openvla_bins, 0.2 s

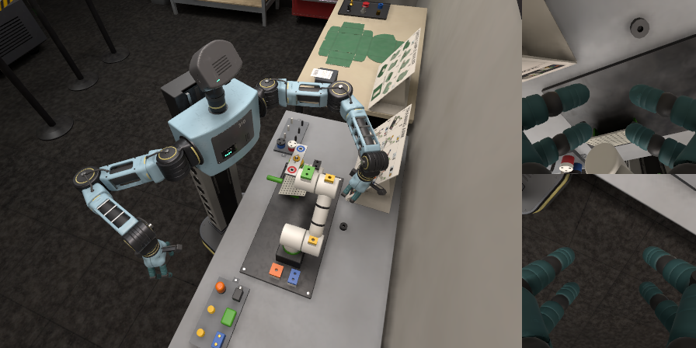R -327 307 996, 7 60 80, 11 79 -60, 58, tips 18 -37 131, 19 37 131, -19 37 131, -19 -37 131. L 360 76 1147, -5 53 85, -68 60 -42, 28, tips 19 22 109, 19 -22 109, -19 -22 109, -19 22 109. Base. Camera 1896, -6 -60 -80

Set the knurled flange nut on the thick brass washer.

128 128 128 128 128 128 133 128 128 128 128 128 128 128 128 128 128 128 128 128 128 128 128 128 128 63 128 128 128 128 128 128 128 128 128 128 128 128 128 136 114
